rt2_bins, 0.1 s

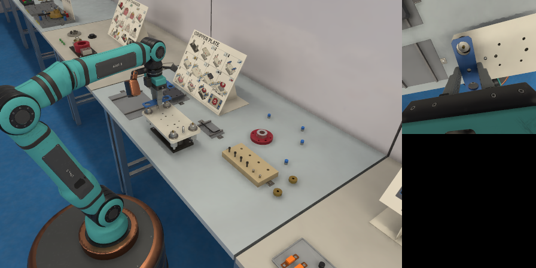R 379 179 984, 0 0 -100, 22 -98 0, 35. Base. Camera 110 -1021 1700, 29 75 -59, 93 -37 -1

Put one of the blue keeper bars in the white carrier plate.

0 128 128 127 128 128 127 255 128 128 128
